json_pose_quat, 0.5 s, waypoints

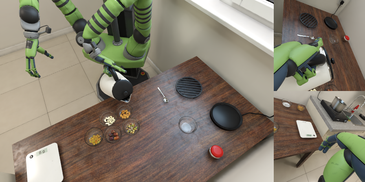R 539 -182 304, 0 0 -100, 100 0 0, 118, tips 15 -28 141, 23 110 144, 6 110 144. L 534 183 262, 79 30 -53, 55 -73 41, 0, tips 60 -117 89, 22 -37 59, 5 -36 54. Camera 971 483 915, -53 -18 -83, -27 96 -4
{"right": {"position": [0.539, -0.182, 0.304], "rotation": [0.001, -0.707, -0.707, 0.001], "gripper": 0.118, "thumb": [0.015, -0.028, 0.141], "index": [0.023, 0.110, 0.144], "middle": [0.006, 0.110, 0.144]}, "left": {"position": [0.534, 0.183, 0.262], "rotation": [0.037, 0.793, 0.368, 0.484], "gripper": 0.000, "thumb": [0.060, -0.117, 0.089], "index": [0.022, -0.037, 0.059], "middle": [0.005, -0.036, 0.054]}}

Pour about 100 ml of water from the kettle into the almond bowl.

{"right": {"position": [0.539, -0.181, 0.304], "rotation": [0.000, -0.707, -0.707, 0.001]}, "left": {"position": [0.524, 0.144, 0.227], "rotation": [0.108, 0.847, 0.398, 0.336], "thumb": [0.060, -0.118, 0.089], "index": [0.023, -0.039, 0.057], "middle": [0.005, -0.040, 0.053]}}
